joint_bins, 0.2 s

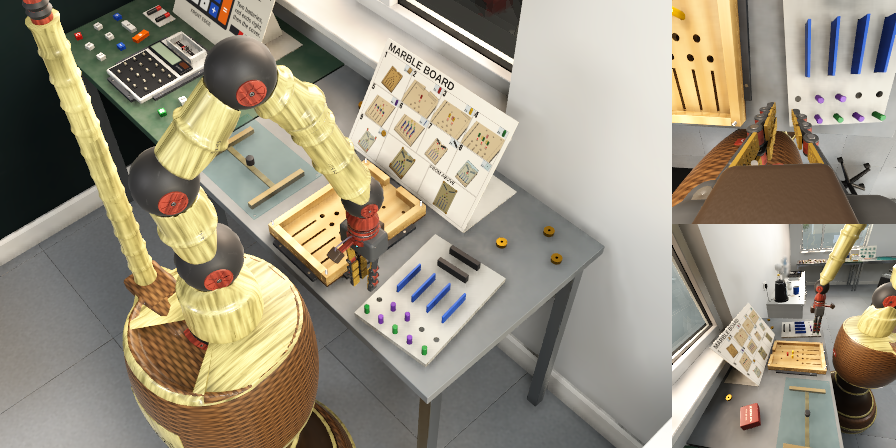R joints 22 -9 42 126 3 21 -27, 322 -111 82, 1 2 -100, 3 -100 -2, 25. Torso joints 162. Camera -386 -840 1499, 42 48 -77, 71 -70 -5

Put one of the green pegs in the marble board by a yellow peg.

147 127 130 132 129 123 106 48 127
